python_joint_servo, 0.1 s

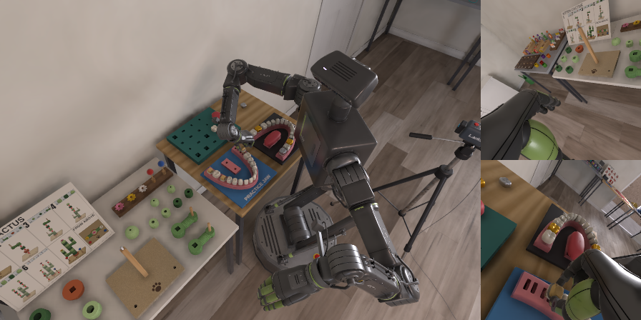R joints 91 40 -108 113 109 -101 -137, 310 -207 80, 0 0 -100, -87 -50 0, 8, tips 15 31 124, 15 62 125, 7 45 63, -10 43 57, -21 41 51. L joints -24 77 69 112 87 -99 10, 334 487 327, 0 0 -100, -100 0 0, 96, tips 15 12 123, 21 -106 124, 4 -106 125, -13 -107 122, -28 -104 102. Torso joints 404. Base. Camera 487 647 1124, -12 -59 -80, -98 18 1
right.servo_j([1.587, 0.694, -1.887, 1.975, 1.899, -1.759, -2.386])
right.gripper.move(0.008)
right.move_thumb(0.015, 0.031, 0.124)
right.move_index(0.015, 0.062, 0.125)
right.move_middle(0.007, 0.045, 0.063)
right.move_ring(-0.010, 0.043, 0.057)
right.move_little(-0.021, 0.041, 0.051)
left.servo_j([-0.411, 1.353, 1.198, 1.953, 1.520, -1.732, 0.181])
left.gripper.move(0.096)
left.move_thumb(0.015, 0.012, 0.123)
left.move_index(0.021, -0.106, 0.124)
left.move_middle(0.004, -0.106, 0.125)
left.move_ring(-0.013, -0.107, 0.122)
left.move_little(-0.028, -0.104, 0.102)
torso.move(0.404)
base.move(0.000, 0.000, 0.000)

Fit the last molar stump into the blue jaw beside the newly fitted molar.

right.servo_j([1.580, 0.703, -1.888, 1.971, 1.897, -1.754, -2.393])
right.gripper.move(0.000)
right.move_thumb(0.015, 0.038, 0.122)
right.move_index(0.016, 0.056, 0.123)
right.move_ring(-0.010, 0.043, 0.056)
right.move_little(-0.021, 0.041, 0.052)
left.servo_j([-0.411, 1.353, 1.198, 1.955, 1.520, -1.732, 0.182])
